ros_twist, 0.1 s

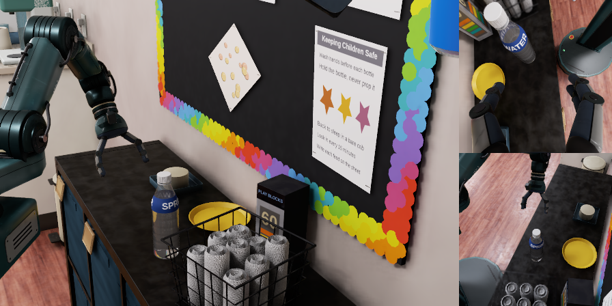R 474 -163 199, -39 -41 -82, -53 83 -16, 95, tips 0 -55 122, 10 54 123, -10 54 123. Camera -707 -556 709, 93 10 -36, 12 -99 1

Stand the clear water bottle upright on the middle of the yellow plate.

twist: {linear: {x: -0.007, y: -0.002, z: -0.047}, angular: {x: -0.31, y: 0.45, z: 0.38}}
gripper: {position: 0.096}
thumb: {thumb_x: 0.000, thumb_y: 0.000, thumb_z: 0.000}
index: {index_x: 0.000, index_y: 0.000, index_z: 0.000}
middle: {middle_x: 0.000, middle_y: 0.000, middle_z: 0.000}
